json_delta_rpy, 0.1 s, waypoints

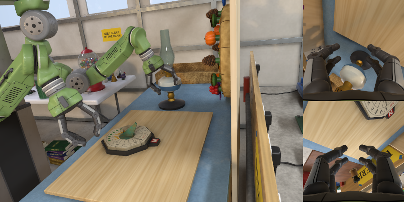R 485 3 149, 39 15 -91, 49 80 34, 28, tips 18 -22 146, 18 22 146, -18 22 146, -18 -22 147. L 467 480 147, 34 25 -90, -78 -46 -42, 67, tips 18 42 147, 18 -42 146, -18 -42 146, -18 42 147. Base. Camera 999 -379 446, -55 76 -34, 83 55 -12

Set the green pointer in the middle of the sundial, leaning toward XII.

{"right": {"position": {"x": 5.3, "y": -37.8, "z": -1.6}, "rotation": {"roll": 3.2, "pitch": 1.6, "yaw": -8.2}, "thumb": {"thumb_x": 0.0, "thumb_y": -0.5, "thumb_z": -0.2}, "index": {"index_x": 0.0, "index_y": 0.0, "index_z": -0.1}, "middle": {"middle_x": 0.0, "middle_y": 0.2, "middle_z": -0.3}, "ring": {"ring_x": 0.0, "ring_y": 0.1, "ring_z": 0.0}}, "left": {"position": {"x": 0.7, "y": -0.2, "z": 0.4}, "thumb": {"thumb_x": 0.0, "thumb_y": -0.2, "thumb_z": -0.1}, "index": {"index_x": 0.0, "index_y": -0.3, "index_z": 0.0}, "middle": {"middle_x": 0.0, "middle_y": -0.8, "middle_z": 0.0}, "ring": {"ring_x": 0.0, "ring_y": 0.6, "ring_z": -0.1}}, "base": {"forward": -0.1, "left": -0.1, "turn_left": 0.0}}
